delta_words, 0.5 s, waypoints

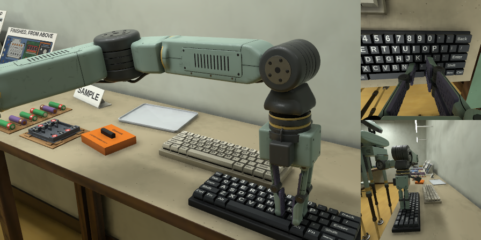R 181 387 531, 9 99 -5, 82 -10 -57, 21. Base. Camera 436, 0 39 92, 100 1 0

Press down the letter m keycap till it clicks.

R up 16 tipaway 1 tipright 1 open 40 B500500500
